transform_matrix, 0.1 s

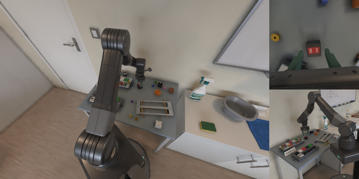R 324 -535 57, 0 0 -100, -92 38 0, 56. Base. Head -43 50. Camera -113 -56 737, 47 -44 -77, -69 -73 0
matrix: -0.384 -0.924 -0.002 0.324 -0.924 0.384 0.001 -0.535 -0.001 0.002 -1.000 0.057; gripper: 0.056
base: 0.000 0.000 0.000
head: -0.757 0.869

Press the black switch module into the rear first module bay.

matrix: -0.384 -0.923 -0.002 0.324 -0.923 0.384 0.002 -0.536 -0.001 0.002 -1.000 0.050
